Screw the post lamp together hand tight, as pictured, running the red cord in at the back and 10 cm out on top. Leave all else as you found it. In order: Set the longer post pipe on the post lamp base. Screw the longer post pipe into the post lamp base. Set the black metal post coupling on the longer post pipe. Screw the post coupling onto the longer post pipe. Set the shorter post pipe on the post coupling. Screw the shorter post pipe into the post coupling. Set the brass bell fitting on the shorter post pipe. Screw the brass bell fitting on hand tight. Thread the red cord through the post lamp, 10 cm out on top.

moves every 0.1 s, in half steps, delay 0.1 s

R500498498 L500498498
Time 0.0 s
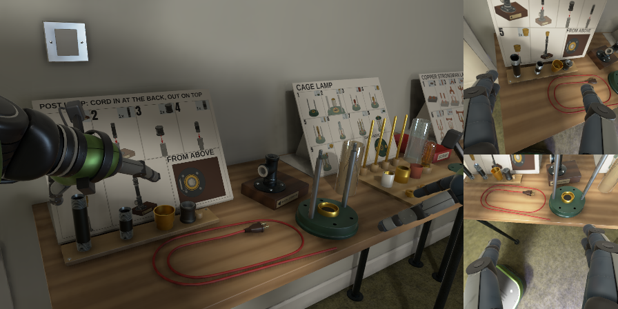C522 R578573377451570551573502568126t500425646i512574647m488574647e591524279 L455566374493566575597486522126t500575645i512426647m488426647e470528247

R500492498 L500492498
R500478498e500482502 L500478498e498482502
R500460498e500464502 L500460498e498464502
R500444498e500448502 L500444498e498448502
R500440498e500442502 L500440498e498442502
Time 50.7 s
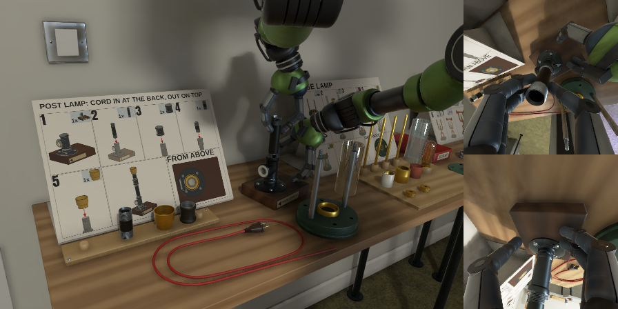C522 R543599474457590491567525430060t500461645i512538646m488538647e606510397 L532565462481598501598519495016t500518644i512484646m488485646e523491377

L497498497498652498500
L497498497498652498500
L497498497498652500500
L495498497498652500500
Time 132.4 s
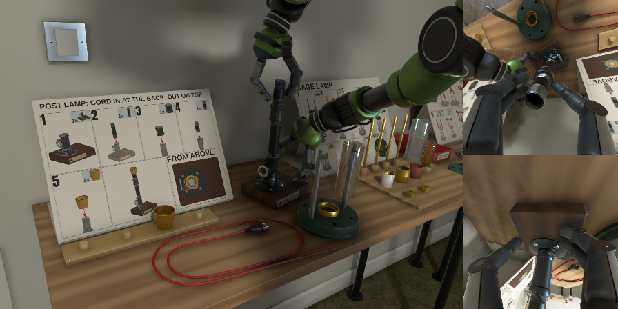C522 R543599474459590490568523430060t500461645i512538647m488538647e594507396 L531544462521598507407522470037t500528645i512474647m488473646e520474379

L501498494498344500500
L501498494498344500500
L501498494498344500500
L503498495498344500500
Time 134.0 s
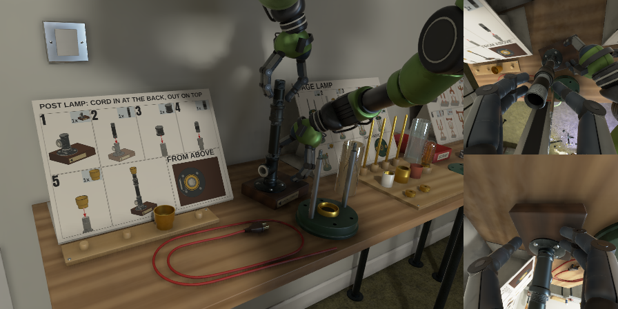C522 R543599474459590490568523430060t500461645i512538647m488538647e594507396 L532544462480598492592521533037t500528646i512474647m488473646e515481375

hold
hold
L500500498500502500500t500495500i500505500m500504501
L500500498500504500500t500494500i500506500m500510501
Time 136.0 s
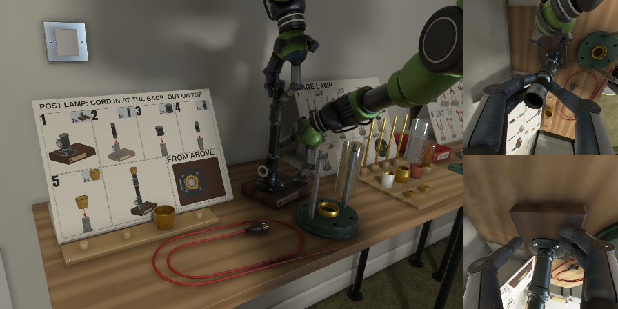C522 R543599474458590490568523430059t500461645i512538647m488538647e594507396 L531544462491598520542522412017t500519645i512484645m488484646e517471382

L493498497498660502500
L494498499498660502500
L494498499498660502500
L494498501498658502500
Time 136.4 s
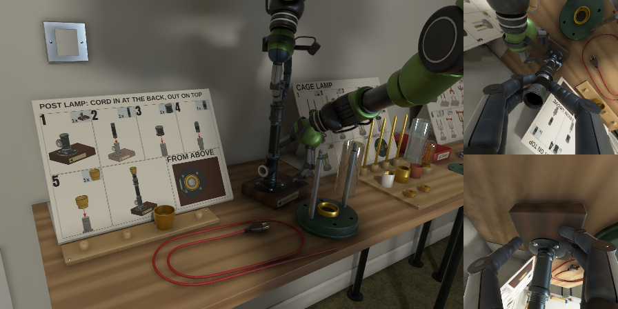C522 R543599474459590490568523430060t500461645i512538646m488538647e594507396 L531545462509598520462522410017t500519645i512484645m488484646e519468383

Ri500521501 L495498503498658502500
L495498503501658504500
L497498505501658504500
L497498505501658504500
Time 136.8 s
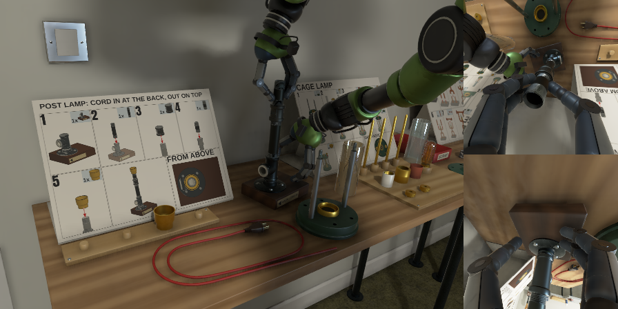C522 R543599474459590490568523430060t500461645i512538646m488538647e594507396 L531545462521598506407522470017t500519644i512484646m488484646e520472381

L499498504501658504500
L499498504500658502500
L501498504502658502500
L501498504502658502500
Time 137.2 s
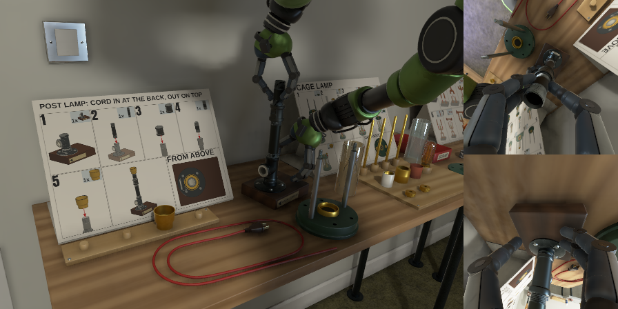C522 R543599474459590490568523430060t500461645i512538646m488538647e594507396 L531545462518598488416522550017t500519644i512484646m488484646e520479376

L502498502502656500500
L502498502502648500500
L502498502502610500500
hold
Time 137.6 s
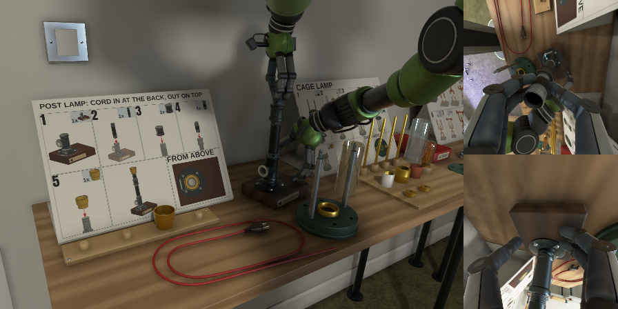C522 R543599474459590490568523430060t500461645i512538646m488538647e594507396 L531545463504598479479522595017t500519644i512484646m488484646e518483373

L498498500502528500500
hold
hold
hold
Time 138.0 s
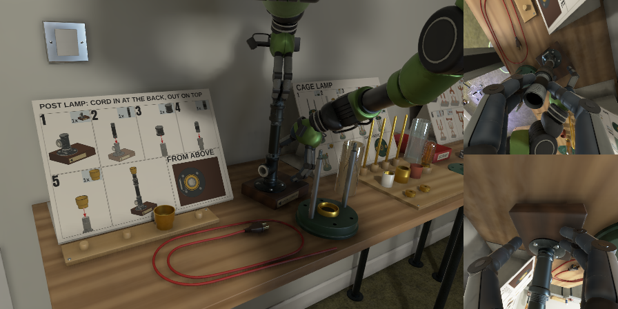C522 R543599474459590490568523430060t500461645i512538646m488538647e594507396 L531545463500598479498521598017t500519644i512484646m488484646e518484372

hold
Ri500520502 L500498500500496500500t500491497i500506498m500507497
L498498500500486500500t500497499i500502499m500503499
L498498498500446500500t500501500i500499500m500499500
L495498497500404500500t500502500i500498500m500498500
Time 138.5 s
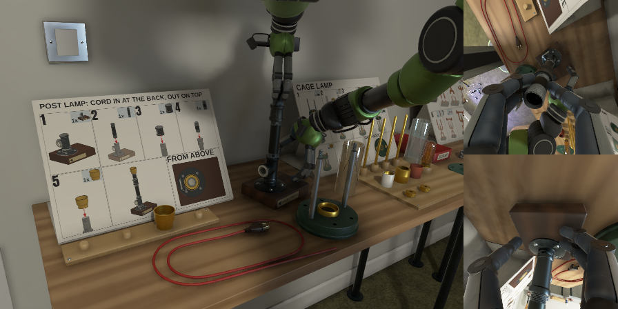C522 R543599474459590490568523430060t500461645i512538647m488538647e594507396 L531545463501598479494521598019t500519645i512483646m488482647e518484372

L495500497500370500500t500503500i500497500m500497500
L495500497500354500500t500504500i500496500m500496500
L495500497500346502500t500508500i500493500m500493500
L497500497500344502500
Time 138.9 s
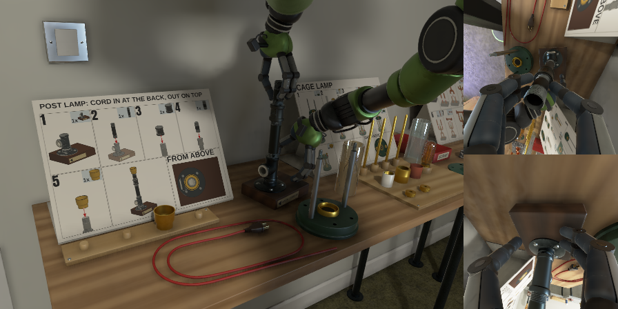C522 R543599474459591490568523430060t500461645i512538647m488538647e594507396 L531545462515598484435522573026t500523645i512480646m488479647e519483373

Ri500520501 L497500497500344502500t500503501i500495501
L497498497500344502500m500498500
L497498497500344502500
Ri500520500 L499498496498344502500
